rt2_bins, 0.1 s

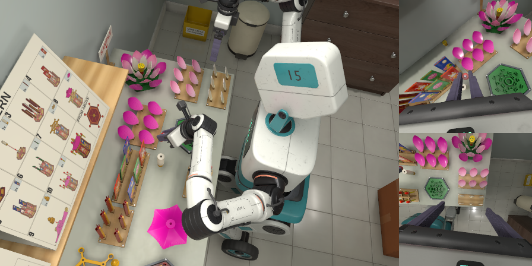R 350 -267 331, 0 0 -100, 0 -100 0, 128. L 443 84 170, 54 -15 -83, -43 -89 -12, 19. Base. Camera 286 651 1265, 3 -49 -87, -96 -27 12

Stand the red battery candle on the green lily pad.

0 128 128 128 128 128 128 0 115 110 120 126 134 126 255 128 128 128
